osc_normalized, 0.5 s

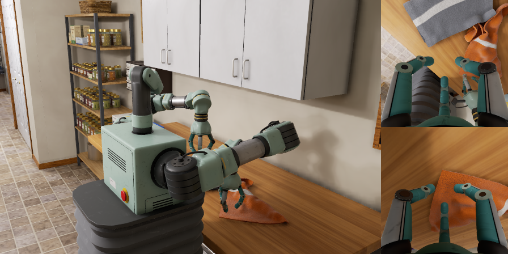R 411 25 55, 4 3 -100, 88 47 5, 44, tips 0 -30 147, 26 15 147, -26 15 146. L 426 252 210, 0 -1 -100, 99 -16 0, 49, tips 0 33 147, 28 -16 146, -28 -16 147. Base. Camera -441 -989 765, 53 80 -28, 84 -55 1

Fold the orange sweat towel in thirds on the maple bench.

[0.006, 0.015, -0.059, 0.009, -0.024, 0.394, 0.38, 0.000, 0.000, 0.000, 0.000, 0.000, 0.000, 0.000, 0.000, 0.000, -0.004, -0.009, 0.001, 0.005, -0.009, 0.098, 0.30, 0.000, 0.000, 0.000, 0.000, 0.000, 0.000, 0.000, 0.000, 0.000, 0.000, 0.000, 0.000]
